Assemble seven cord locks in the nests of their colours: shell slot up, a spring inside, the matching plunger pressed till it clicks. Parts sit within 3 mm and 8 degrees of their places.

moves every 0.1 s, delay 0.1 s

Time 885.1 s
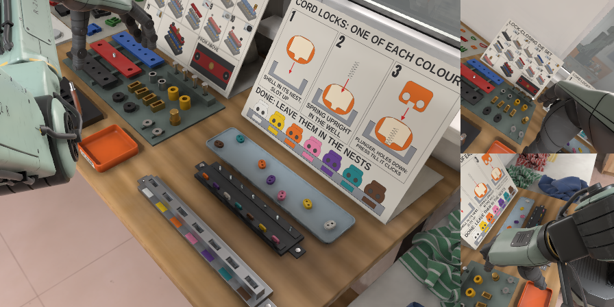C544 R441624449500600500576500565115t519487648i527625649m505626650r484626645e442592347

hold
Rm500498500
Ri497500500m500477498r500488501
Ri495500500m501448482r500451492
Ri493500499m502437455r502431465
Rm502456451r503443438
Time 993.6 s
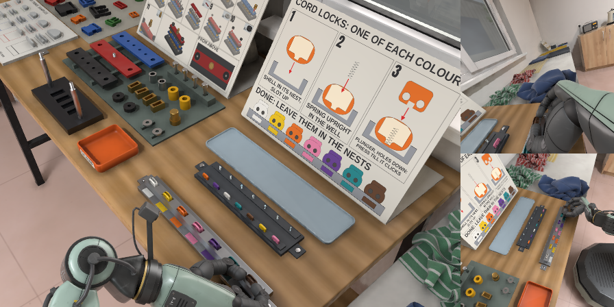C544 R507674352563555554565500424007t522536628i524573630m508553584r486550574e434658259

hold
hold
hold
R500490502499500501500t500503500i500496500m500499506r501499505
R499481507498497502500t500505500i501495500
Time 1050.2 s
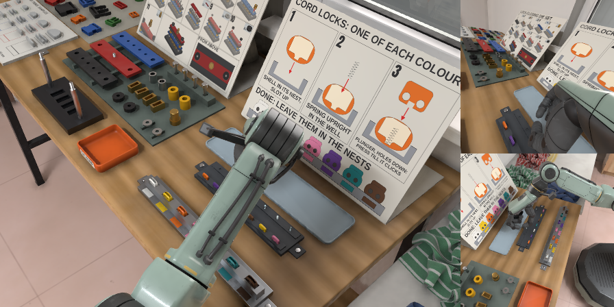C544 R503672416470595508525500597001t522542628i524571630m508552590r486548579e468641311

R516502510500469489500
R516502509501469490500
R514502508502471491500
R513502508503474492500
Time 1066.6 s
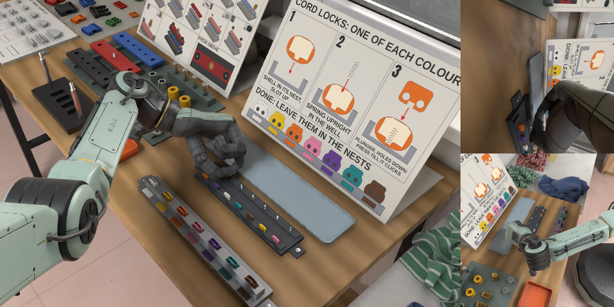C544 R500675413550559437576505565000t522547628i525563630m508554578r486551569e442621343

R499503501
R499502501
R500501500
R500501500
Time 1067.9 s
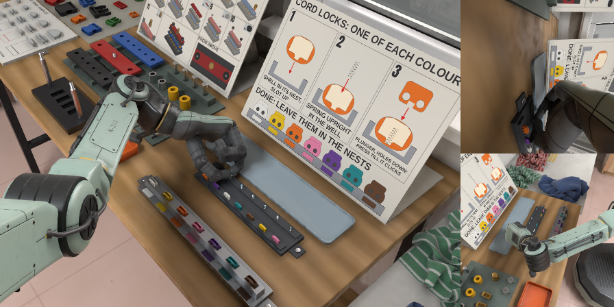C544 R500677413550559437576505565000t522547628i525564631m508553578r486551570e442620344

Rt500497500i499505500
Rm500500501
Rm500500501r500499501
Rm500499504r500499503
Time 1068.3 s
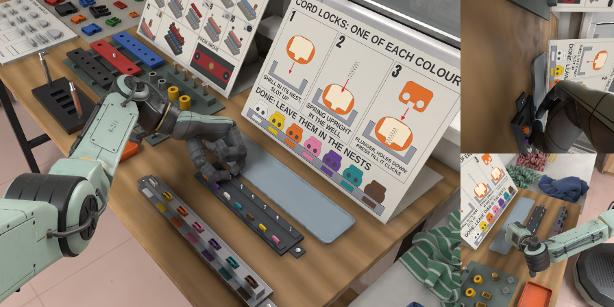C544 R500677413550559437576505565000t522544628i524569630m508553579r486551570e442620344

Rm500499506r500498506
Rm499500507r500499506
Rm499500506r500499505
Rm500500503
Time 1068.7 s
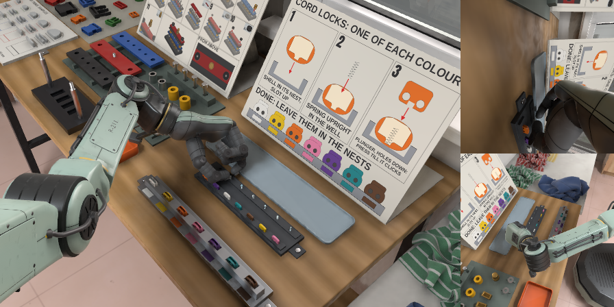C544 R500677413550559437576505565000t522543628i524570631m508552585r487549576e442620344

Rm500500502r500500502
R500497500501501500500
R501489500503502502500
R501486500507505505500
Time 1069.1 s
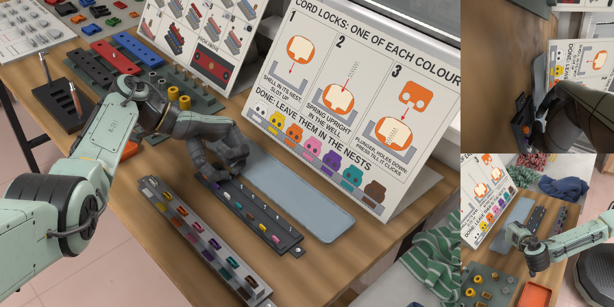C544 R500676413550559437576505564000t522543628i524570631m508552589r487549579e442620344

R501490499514510510500
R502496499520514513500
R502498499523515513500
R502498498524515512500
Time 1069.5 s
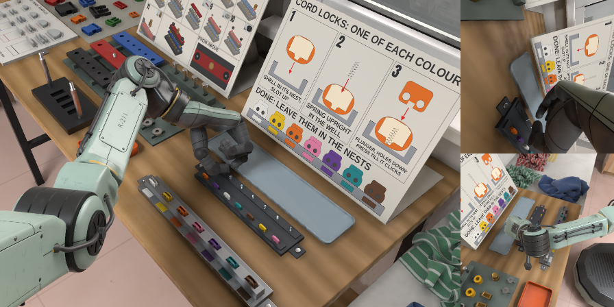C544 R500673413532577445584504554000t522543628i524570631m508552589r487549580e446624340

R501498497524514510500
R501499497524514509500
R501500497525514508500
R500502497523513507500
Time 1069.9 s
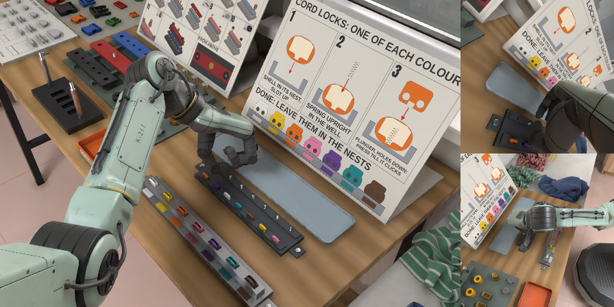C544 R499673414509596473593501536000t522543628i524570631m508552589r486549580e449632331

R500506497517510504500
R499507499510506502500
hold
hold
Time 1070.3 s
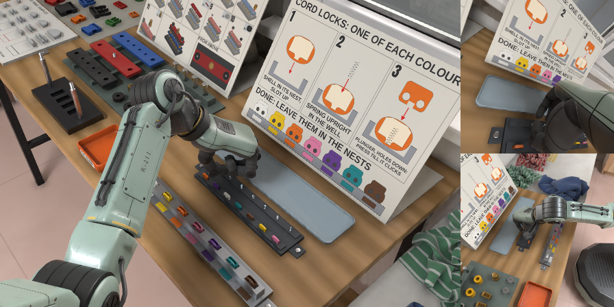C544 R499675414500600499598500522000t522543628i524570631m508552589r486549580e449639323

R501500500500500500500
hold
R502499497
R508497490
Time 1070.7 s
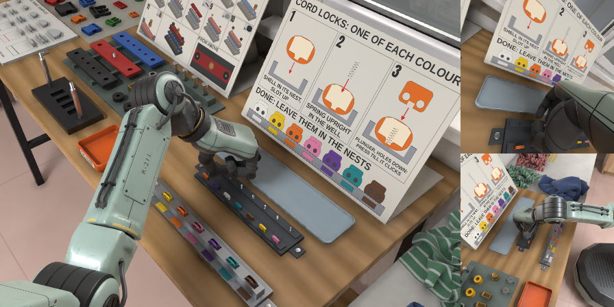C544 R499675414500600500598500521000t522543628i524570631m508552589r486549580e450639322

R513497485
R513501485
R509504489
hold
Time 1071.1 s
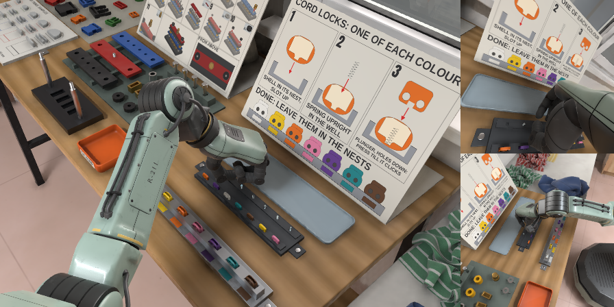C544 R503675409500600500598500521000t522543628i524570631m508552589r486549580e451641319

hold
hold
hold
R500505500
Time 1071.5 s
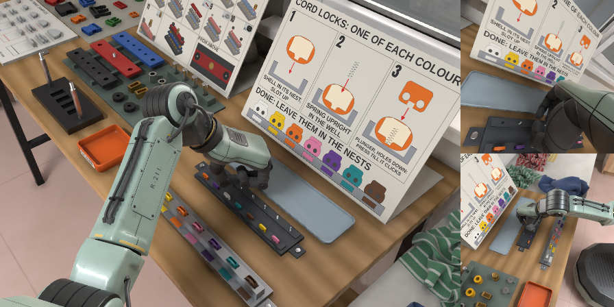C544 R504675408500600500598500521000t522543628i524570631m508552589r486549580e451642318

R500510500
R500508499
hold
hold
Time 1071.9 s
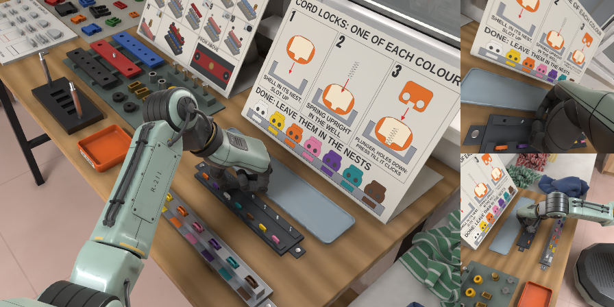C544 R504678407500600500598500521000t522543628i524570631m508552589r486549580e451642317

hold
Rt500501500i500498500
Rt500505500i501495500
hold
Rt500504500i501495500
Rt500503500
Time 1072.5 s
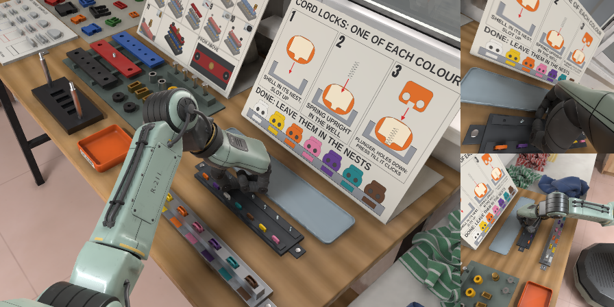C544 R504678407500600500598500521000t522547628i525566631m508552589r486549580e451642317

Rt500501499i500498499r500500499
Rm500500497r500500497
Rt500502499i500497498m500500496r500500496
Rm500500496
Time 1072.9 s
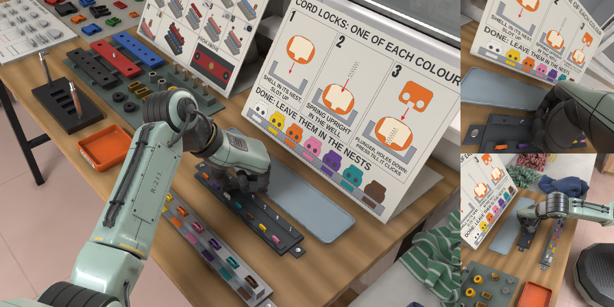C544 R504678407500600500598500521000t522547628i525564631m508552588r486549578e451642317

Rm500500497r500501497
Rm500500497
hold
R500499500r500500499
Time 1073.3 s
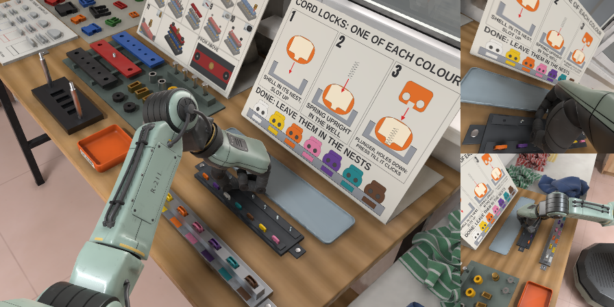C544 R504678407500600500598500521000t522547629i525564631m508552583r486550574e451642317

R501499500
R501499499
hold
hold
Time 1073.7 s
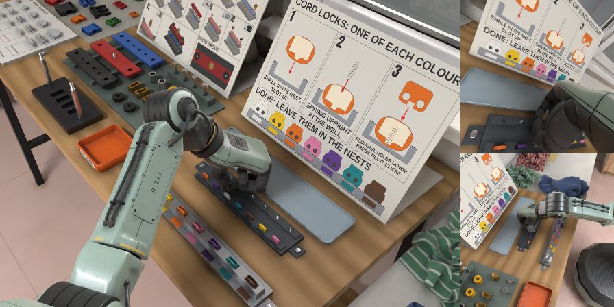C544 R504678407500600500598500521000t522547629i525564631m508552582r487550573e451642317

hold
R500498500
R500497500
R500495500
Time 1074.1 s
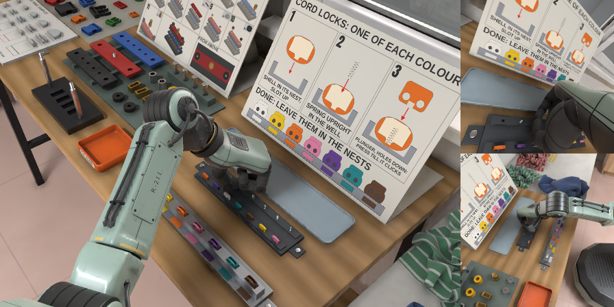C544 R504677407500600500598500521000t522547629i525564631m508552582r487550573e451642317

R500493500
R497488499500499499500
R492485498501498498500
R478487492502494495500
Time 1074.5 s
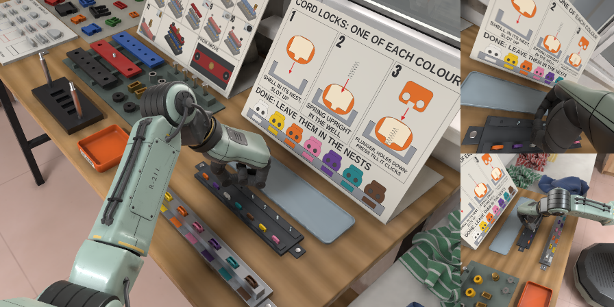C544 R504673407501600500598499522000t522547629i525564631m508552582r487550573e451642317

R464491486502489491500
R454492482503486488500
R449492481505485488500
R452493482505485489500
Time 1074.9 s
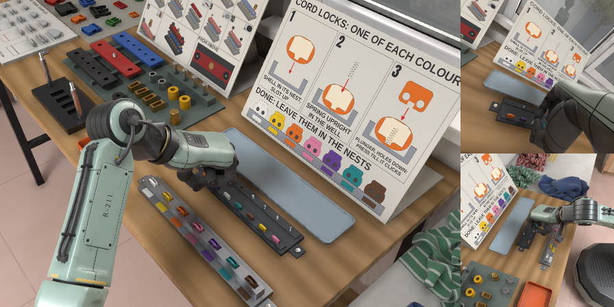C544 R488669401515599506591484538000t522547629i525564631m508552582r487550573e442649306

R458495483505487490500
R470500488504491493500
R482505493502495497500
R492505498501497499500
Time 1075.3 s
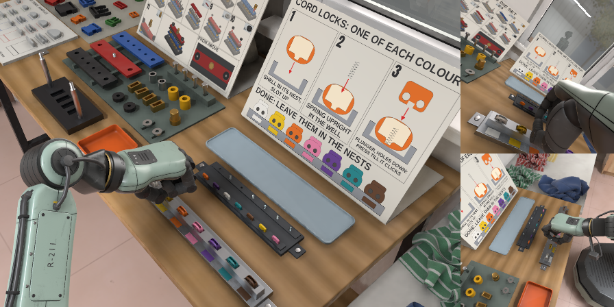C544 R472667395526595516581470550000t522547629i525564631m508552582r487550573e435655289

hold
hold
hold
R496500505
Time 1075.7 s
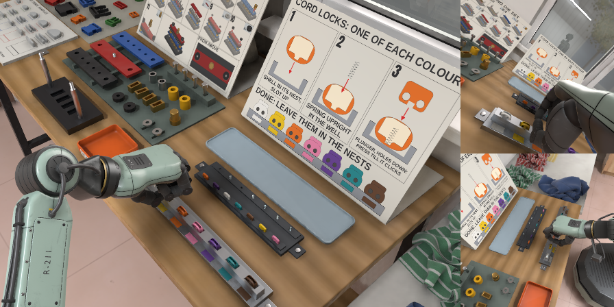C544 R471668395526595517580469552000t522547629i525564631m508552582r487550573e435656286

R492501509
R494503507
R498504502
R500504500
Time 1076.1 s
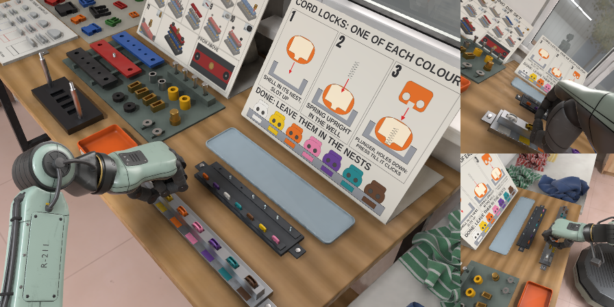C544 R469669398526595517580469552000t522547629i525564631m508552582r487550573e434656288

R500504499
R499503499
hold
R499501500
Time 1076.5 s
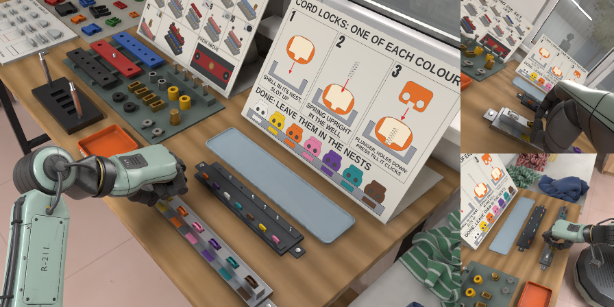C544 R469670397526595517580469552000t522547629i525564631m508552582r487550573e434656288

R499501499
hold
R500500499499500501500
R501500500496500505500
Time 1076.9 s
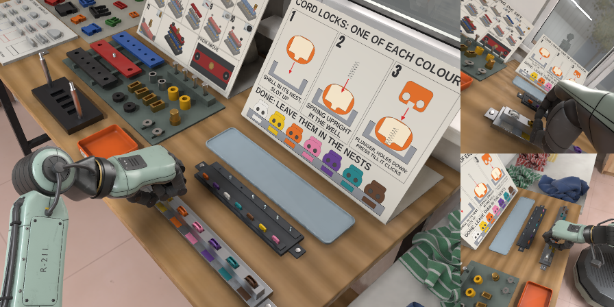C544 R469671397526595517580469552000t522547629i525564631m508552582r487550573e434656287

R502500501494500509500
R502500502493500511500
R503501502492500512500
R503501502492500512500
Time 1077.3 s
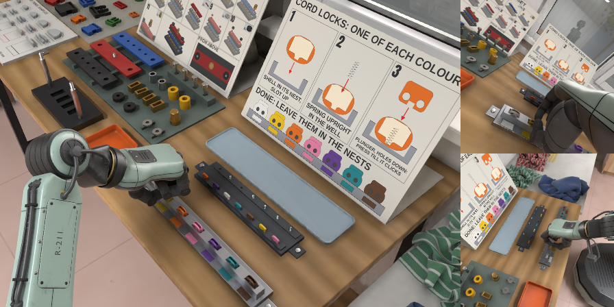C544 R469671397513599508583485554000t522547629i525564631m508552582r487550573e436654292

R503501502493500511500
R502502501496500506500
R501502500
hold
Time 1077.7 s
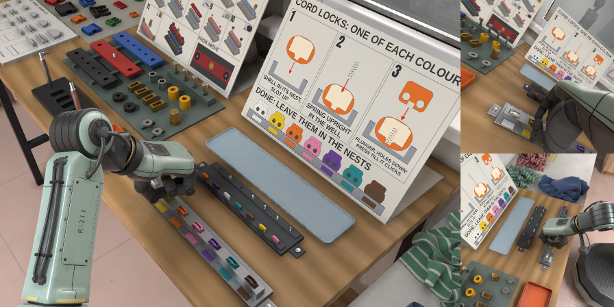C544 R469672397500600500584500554000t522547629i525564631m508552582r487550573e438652300

hold
hold
hold
Ri500499499m500500502r500500502
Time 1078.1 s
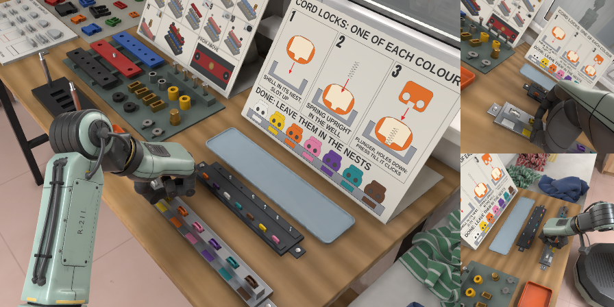C544 R469672397500600500584499554000t522547629i525564631m508552582r487550573e438652300

Rt500501500i500500499m500500503r500499504
Rt501498500i500502500r500499505
Rt500495500i499505500m500500503
Rm500500503r500500502
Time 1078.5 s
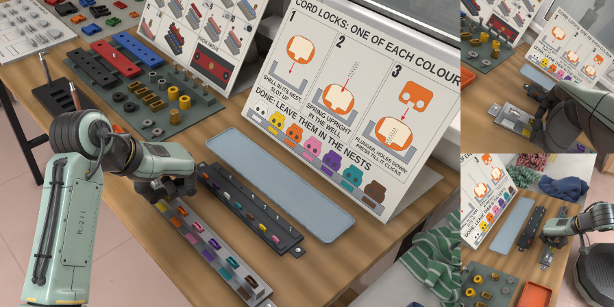C544 R469672397501600500584499554000t522547629i525566631m508552585r487549578e438652299

Rm500500503
Ri500501500m500500503r500500501
hold
hold
R504495500498499501500
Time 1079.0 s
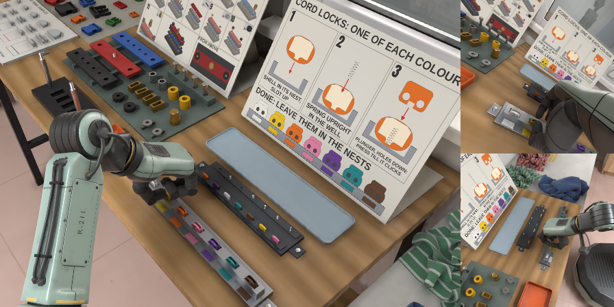C544 R469672397501600500584499554000t522543629i524570631m508552590r487549579e438652299

R511491500496496501500
R523491500493492501500
R533493500489488502500
R541493500486485502500
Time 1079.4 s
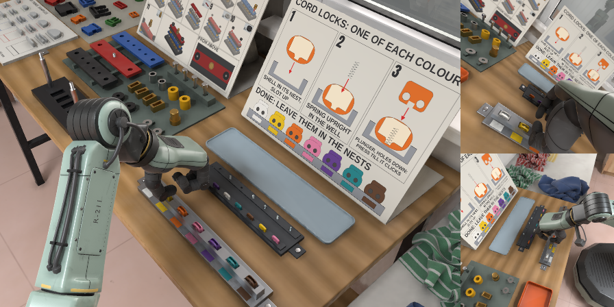C544 R474670397500600494580504560000t522543629i524570631m508552590r487549579e441651303

R544493500485483500500
R541494500487484499500
R535495500489486499500
R526497499491489499500
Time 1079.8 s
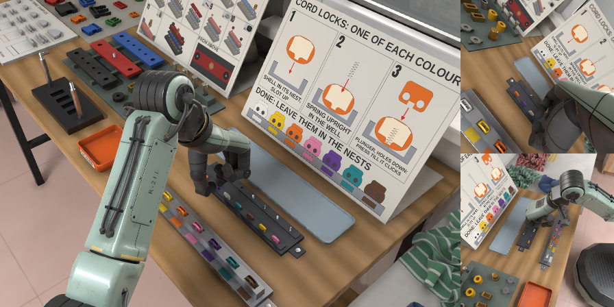C544 R495667396503596471562521576000t522543629i524570631m508552590r487549579e451644314

R517498500494493499500
R507499500498497499500
R502500500
hold
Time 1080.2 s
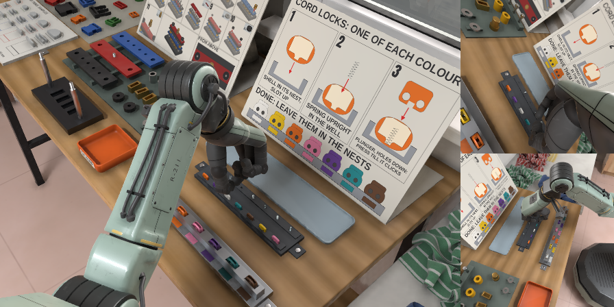C544 R501666396507593465555526579000t522543629i524570631m508552590r487549579e456641318

hold
R500501505503507500500
R499502510506514501500
R499505515509520500500
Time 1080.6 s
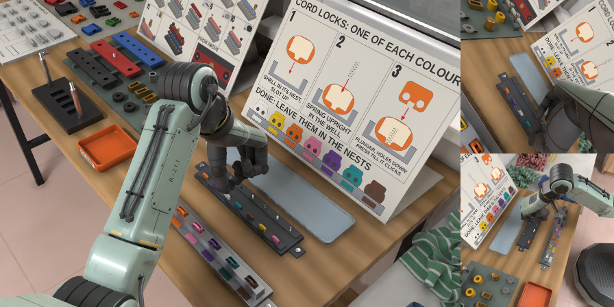C544 R501666397504594467561524576000t522543629i524570631m508552590r487549579e456641318

R498508518512524499500
R498509519513526498500
R498509520512527497500
R497509520512526496500
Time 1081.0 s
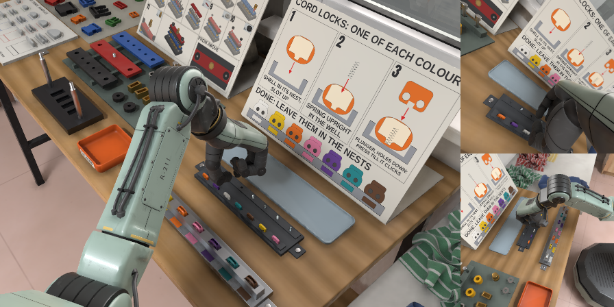C544 R500670406496599484585512552000t522543629i524570631m508552590r487549579e454641319

R496509519512524495500
R497510514509518496500
R499510508505511497500
R499507503
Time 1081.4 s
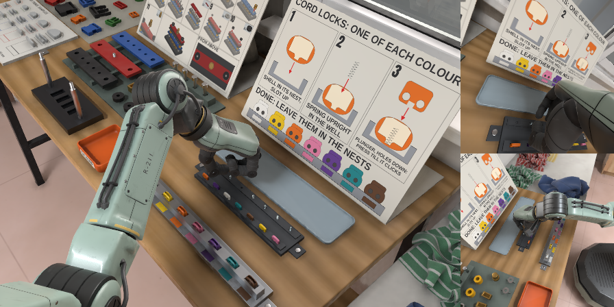C544 R499674413499600498597502525000t522543629i524570631m508552590r487549579e450639322

hold
hold
hold
R500505500
R500509500
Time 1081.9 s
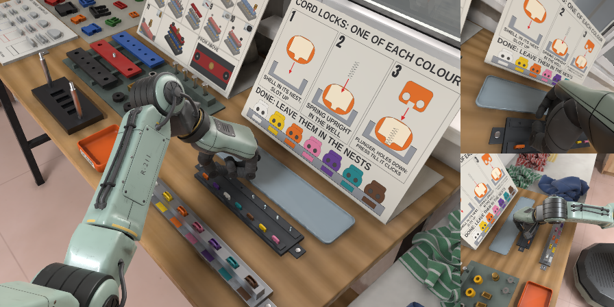C544 R499675414500600500598500521000t522543629i524570631m508552590r487549579e449639322

R500507500
R500502500
hold
hold
Rt500504500i500496500
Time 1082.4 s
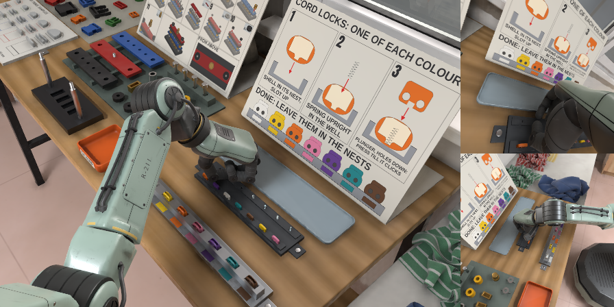C544 R499678414500600500598500522000t522543629i524570631m508552590r487549579e449640322

Rt500505500i500495500
Rt501505500i501495500
Rt501504500i501496500
Rt500500499i500498499m500500499
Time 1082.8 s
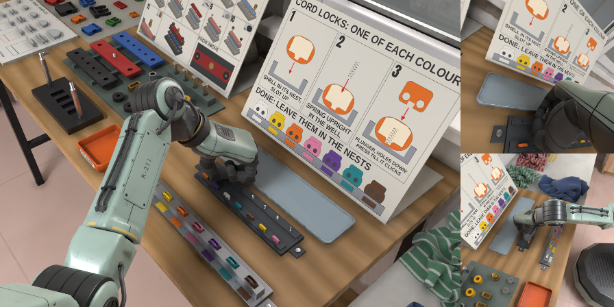C544 R499678414500600500598500522000t522547629i525565631m508552590r487549579e449640322

Rt500501498i500497498m500500497r500500498
Rt500502498m500500496r500500496
Rm500500496
Rt500503499m500500497r500500497
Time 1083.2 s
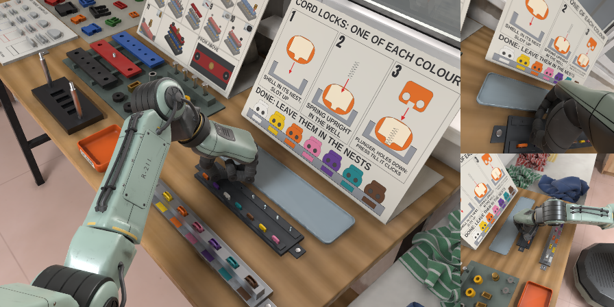C544 R499678414500600500598500522000t522547628i525564631m508552586r487549577e449640322

Rm500500497r500501498
Rr500501498
hold
R501499499
hold
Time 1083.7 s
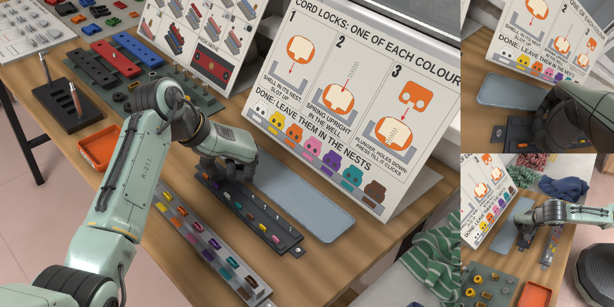C544 R499678414500600500598500522000t522547628i525564631m508552583r487550574e449640322

R501499499
hold
hold
hold
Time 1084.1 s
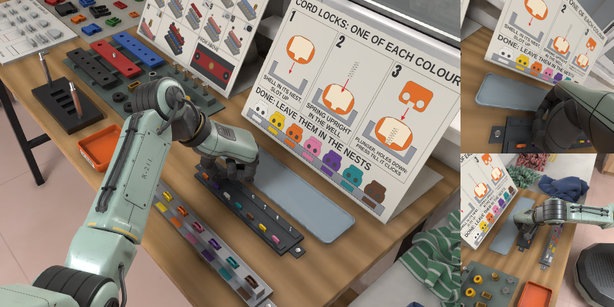C544 R499678414500600500598500522000t522547628i525564631m508552583r487550573e449640321

R500499500
R500497500
R500495500
R500493500
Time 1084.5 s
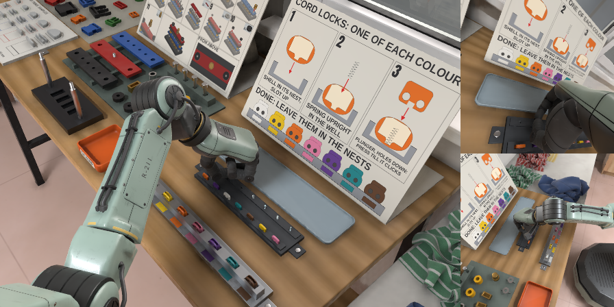C544 R499677414500600500598500522000t522547628i525564631m508552583r487550573e449640322

R498489498
R495486495501498498500
R485487484502493494500
R475491473502489491500
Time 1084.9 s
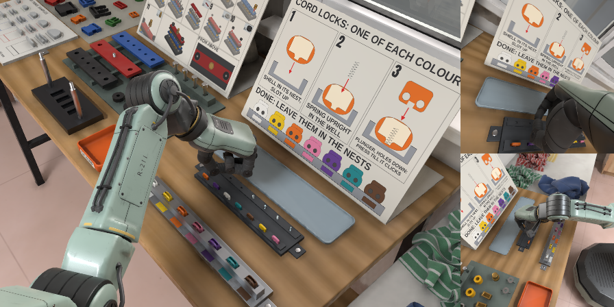C544 R498672412502600501597497524000t522547628i525564631m508552583r487550573e449640321

R469493466503487489500
R468492464504487488500
R469493464505487489500
R471494467505487490500
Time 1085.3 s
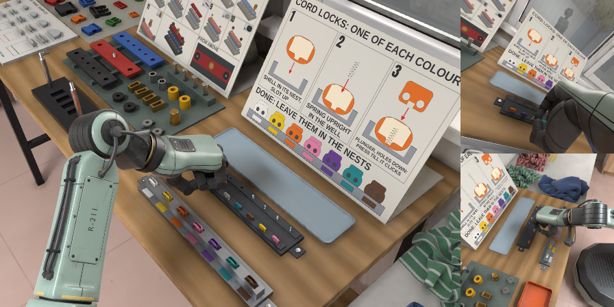C544 R485668398518598509589480541000t522547628i525564631m508552583r487550573e440651301

R478499475503490493500
R487504484502494496500
R494505493501497498500
hold
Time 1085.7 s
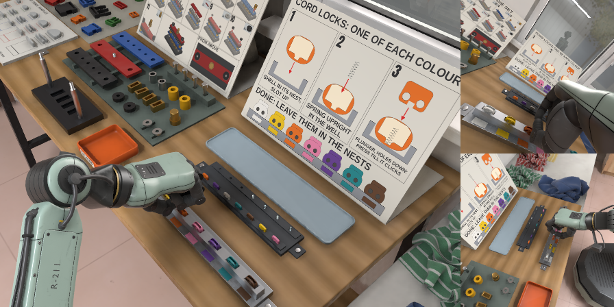C544 R477667388526595517580469551000t522547628i525564631m508552583r487550573e436657282

hold
hold
R500503500
R500505500
R500506500
